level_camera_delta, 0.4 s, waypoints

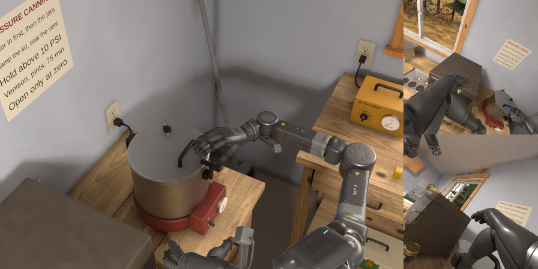R 13 1191 1076, -71 56 -42, -47 -83 -29, 96, tips 10 -16 121, 21 106 124, 4 106 125, -13 107 122, -28 104 102. L -10 878 571, 3 53 85, 99 -11 3, 96, tips 15 12 123, 21 -106 124, 4 -106 125, -13 -107 122, -28 -104 102. Camera 1518, -1 71 71, 100 1 0

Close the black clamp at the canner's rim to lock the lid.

R494502492497499502494t518527506i500499500l500500500 L499500500
